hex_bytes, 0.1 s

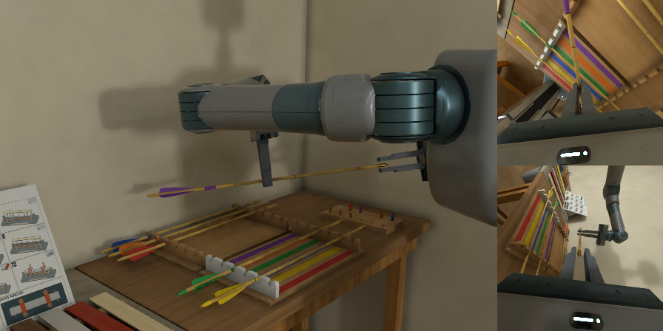R 383 331 1418, -98 10 -15, -14 -95 26, 20. L 53 371 1367, 13 97 -22, -12 24 96, 7. Base. Camera 581, 0 23 97, 100 0 0

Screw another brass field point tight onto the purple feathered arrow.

7FF7FF8007F280C5CDD8C7FC7FE8088207F2806FF0800800800
